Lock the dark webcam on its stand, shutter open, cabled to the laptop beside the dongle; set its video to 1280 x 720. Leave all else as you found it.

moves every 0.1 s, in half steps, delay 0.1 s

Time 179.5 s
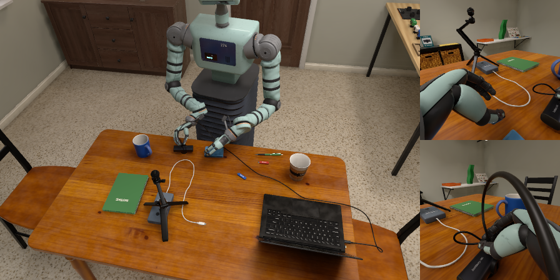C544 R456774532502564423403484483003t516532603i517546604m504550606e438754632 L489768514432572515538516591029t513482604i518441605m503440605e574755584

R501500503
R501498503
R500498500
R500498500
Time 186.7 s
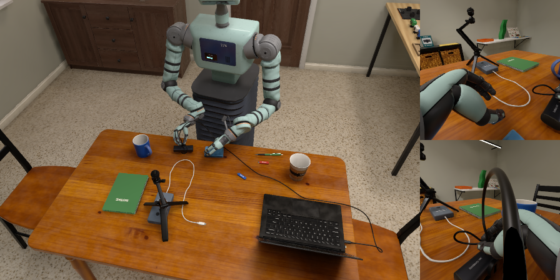C544 R456773532507565424407476471004t515531604i517545605m503549606e433753633 L489768514432572515538516591029t513482604i518441605m503440605e574755584

R499500502
hold
R499502502t499513495i500492497m501493497
Rt499515494i500491496
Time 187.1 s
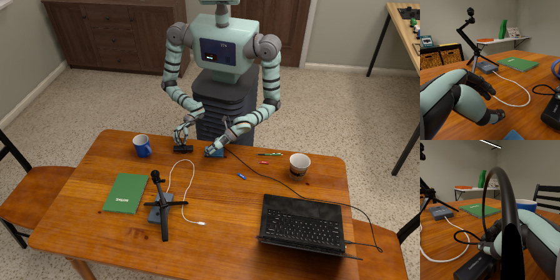C544 R456774532507565424407476472003t516531604i518545605m503549606e433753633 L489768514432572515538516591029t513482604i518441605m503440605e574755584

R500502500t499517494i499490496m501492497
Rt499518493
hold
Ri499489495
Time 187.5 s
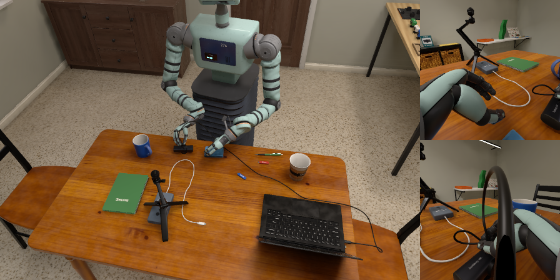C544 R456774532507565424407476472002t517532604i517545605m504549606e433753633 L489768514432572515538516591029t513482604i518441605m503440605e574755584

hold
hold
R501502503
hold
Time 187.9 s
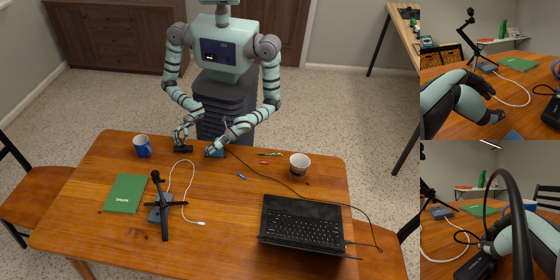C544 R456774532507565424407476472002t517532604i517545604m504549606e433753633 L489768514432572515538516591029t513482604i518441605m503440605e574755584

hold
hold
hold
R502504501
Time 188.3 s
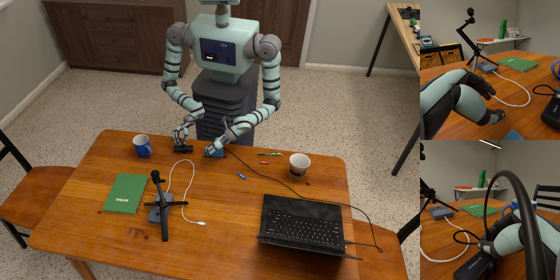C544 R456774532507565424407476472002t517532604i517545604m504549606e433753633 L489768514432572515538516591029t513482604i518441605m503440605e574755584

hold
R503506504
hold
R504508502
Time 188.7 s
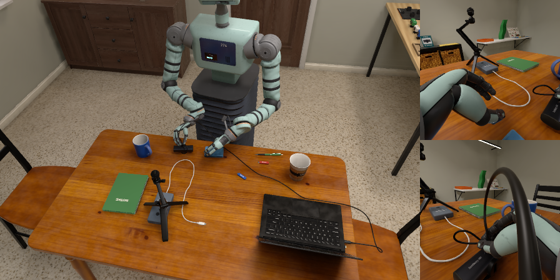C544 R456774532507564424407476472002t517533604i517545604m504549606e433753633 L489768514432572515538516591029t513482604i518441605m503440605e574755584

hold
R504510502
hold
R505510503
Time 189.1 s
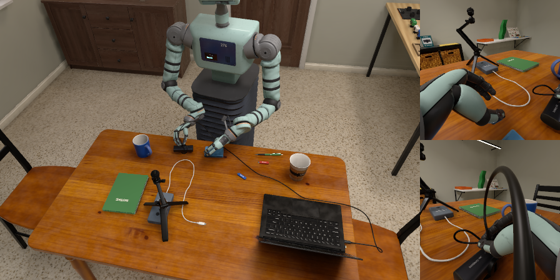C544 R456774532506564424407476472001t517533604i517546605m504549606e433753633 L489768514432572515538516591029t513482604i518441605m503440605e574755584

hold
R504510502
hold
hold
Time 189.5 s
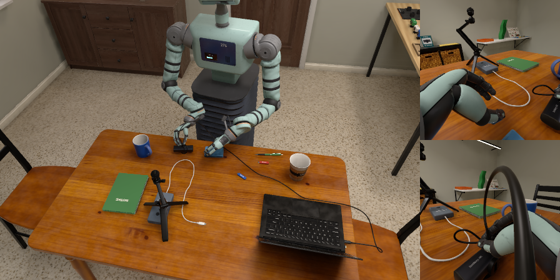C544 R456774532506564424407476472001t518534603i517546605m504550606e433753633 L489768514433572515538516591029t513482604i518441605m503440605e574755584

hold
R504508502
R502504501
R502500501
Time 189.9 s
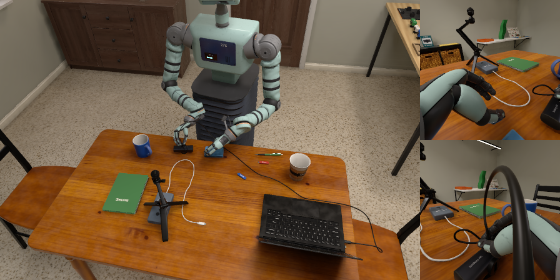C544 R456774532506564424407476472001t518534604i517546605m504550606e433753633 L489768514433572515538516591029t513482604i518441605m503440605e574755584

R502498501
R502494501
R501492503
R501492503t497512495i500490496
